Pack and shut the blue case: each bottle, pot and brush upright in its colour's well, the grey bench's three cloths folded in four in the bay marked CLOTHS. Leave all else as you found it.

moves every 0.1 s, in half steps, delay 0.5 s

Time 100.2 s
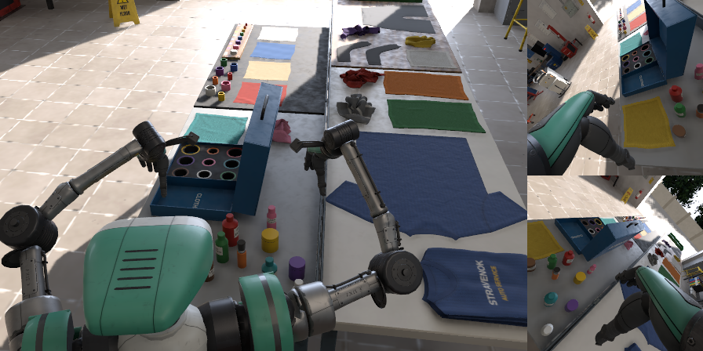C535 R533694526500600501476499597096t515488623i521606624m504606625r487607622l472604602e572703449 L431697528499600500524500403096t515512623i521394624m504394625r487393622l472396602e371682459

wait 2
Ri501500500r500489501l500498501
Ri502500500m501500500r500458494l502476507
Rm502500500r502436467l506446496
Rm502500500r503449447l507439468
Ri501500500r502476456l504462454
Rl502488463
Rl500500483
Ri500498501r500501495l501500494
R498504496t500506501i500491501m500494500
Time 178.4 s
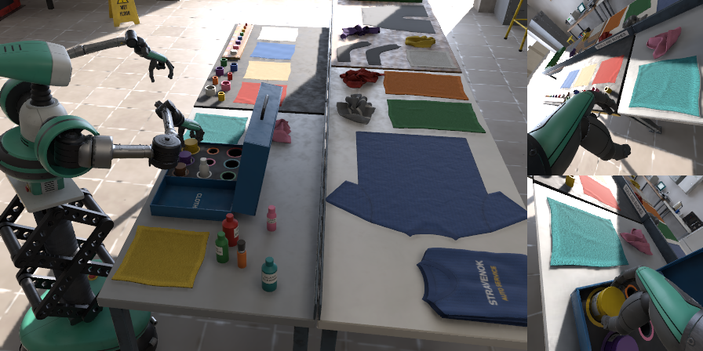C535 R422779709499600501579500561051t515513624i524579626m506579625r489542556l478542551e417726608 L385737778500600500414500448067t515494625i523412626m506413626r490460566l478461559e283703745

Rt501514498i499493499m500494499
R502498499t500505500i500498500m500498500
Rt500499500i500501500m500501500
Rt500499500i500502500m500501500
Rt500499500i500502500m500502500
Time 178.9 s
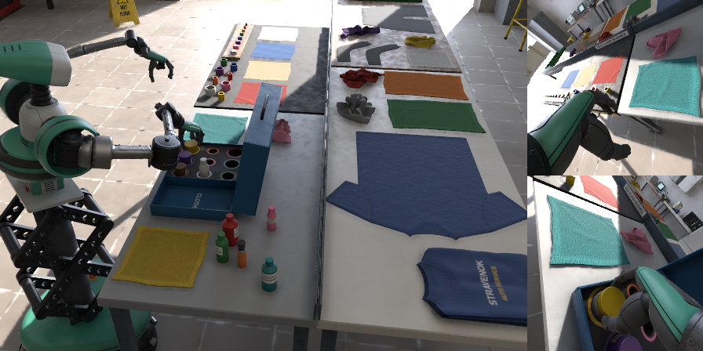C535 R422780709500600501579500561051t515513624i524579626m506579625r489542556l478542551e417727608 L385737778500600500414500448067t515494625i523412626m506413626r490460566l478461559e283703745

Rt500499500i500503500m500503500
Rt500495500i500506500m500506500r500499501l500499501
Rt500491500i500510500m500510500r500499504l500498504
Rt500493500l500499503
Rr500499507l501498504
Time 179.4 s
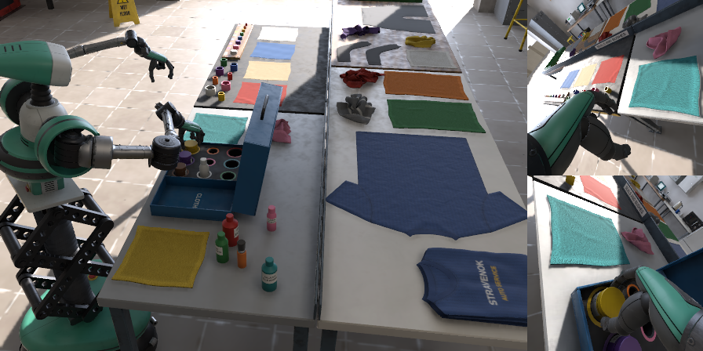C535 R422780709500600501579500561055t515510624i524580626m506580625r489542556l478542551e417727608 L385737778500600500414500448067t515494625i523412626m506413626r490460566l478461559e283703745

Rl501498503
Rr500499505l501499503
R497498499t500503500i500498500m500497500l501500503
R497488499t500505500i500496500m500495500
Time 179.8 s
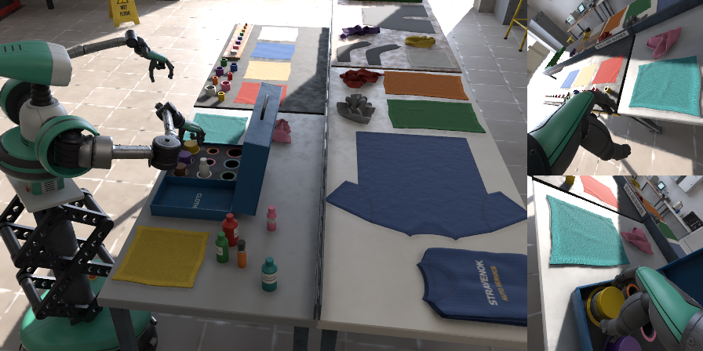C535 R422780709500600501579500561069t515504624i524588626m506588625r490541559l478540554e417727608 L385737778500600500414500448067t515494625i523412626m506413626r490460566l478461559e283703745

R500476500t500505500m500495500
R500464500t500505500i500496500m500495500
R500452500t500505500i500496500m500496500
R501436497i500496500m500497500e507468501
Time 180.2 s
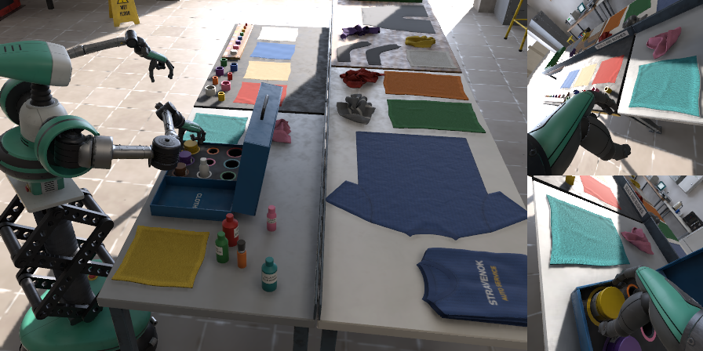C535 R422780709500600501579500561074t515502624i524591626m506591625r490540565l478538558e417727608 L385737778500600500414500448067t515494625i523412626m506413626r490460566l478461559e283703745

R503422492i500499500e509460496
R509420476t500508500i500497500m500495500r500501498l500501499
R518428454t500502500i500499500m500499500r500501500l500501500
R527454432t500499500
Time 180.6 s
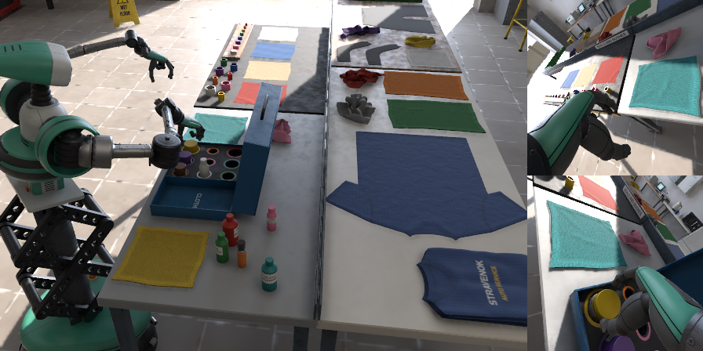C535 R422775709500600501579500561063t515508624i524586626m506585625r490540566l479539559e418726608 L385737778500600500414500448067t515494625i523412626m506413626r490460566l478461559e283703745

R534478418m500502500r500500501l500500501
R535494410e513494412
R535498410e507492408
R535500410497500499500
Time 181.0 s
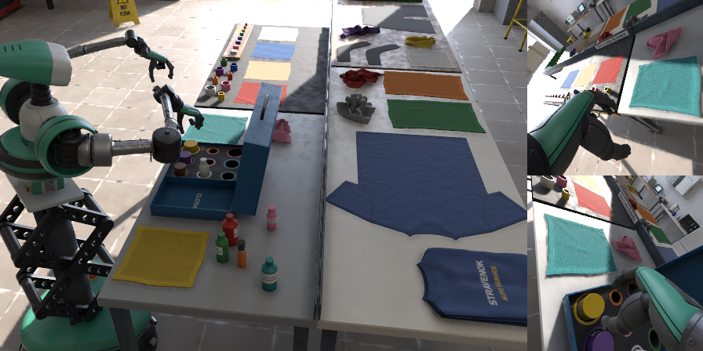C535 R423759706500600501579500561053t515514624i524583626m506581625r490540565l479539559e419719606 L385737778500600500414500448067t515494625i523412626m506413626r490460566l478461559e283703745

R535498410
R532500409
R532500409
R530498408
